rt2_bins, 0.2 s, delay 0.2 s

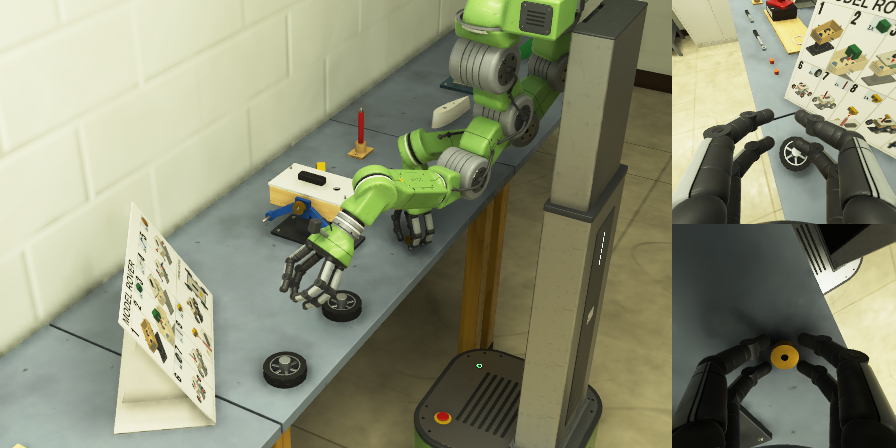R 252 150 17, 0 0 -100, -86 50 0, 30, tips 18 -23 146, 18 23 147, -18 23 147, -18 -23 147. L 220 721 218, 26 72 -64, 94 -34 0, 22, tips 18 19 147, 18 -19 146, -18 -19 147, -18 20 146. Base. Camera -595 1952 1293, 43 -73 -53, -86 -51 0

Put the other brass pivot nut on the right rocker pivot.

0 128 128 128 128 128 128 243 128 130 126 128 124 126 128 123 126 128 132 126 128 128 128 128 128 128 210 128 128 128 128 128 128 128 128 128 128 128 128 128 128 128
